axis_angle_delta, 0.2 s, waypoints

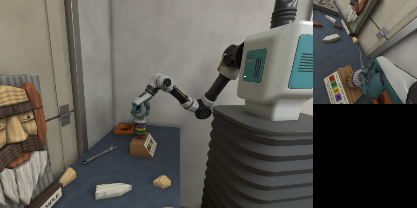R 445 -288 1019, 0 0 -100, 96 27 0, 4, tips 18 33 106, 18 60 108, 6 43 68, -10 41 60, -21 40 54. Base. Camera 494 480 1275, -17 -96 -23, -99 16 4

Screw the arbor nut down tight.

position: -0.2 0.0 0.0; rotation: -0.01 0.01 -1.00 26.0; gripper: 0.0; thumb: 0.0 0.7 -0.3; index: 0.2 -0.9 -0.5; middle: 0.0 0.0 -0.3; ring: 0.0 0.1 -0.3; little: 0.0 0.1 -0.2
base: 0.0 0.0 0.0
